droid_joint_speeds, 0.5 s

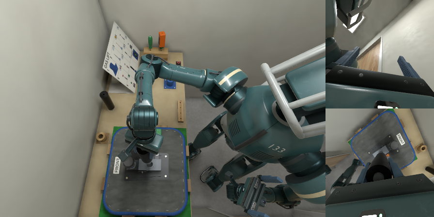R joints 102 47 -74 102 99 -100 24, 468 -191 388, 18 13 -98, 54 -84 -2, 49. L joints -10 18 -33 130 13 76 -149, 227 156 421, -6 11 99, 95 31 2, 110. Torso joints 411. Base. Camera 495 -66 964, -29 -35 -89, -81 59 3

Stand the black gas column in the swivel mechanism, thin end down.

[-0.04, -0.02, -0.02, 0.01, -0.03, 0.04, 0.00, 0.64, 0.00, 0.00, 0.00, 0.00, 0.00, 0.00, 0.00, 0.00, 0.000, 0.000, 0.000, 0.000]
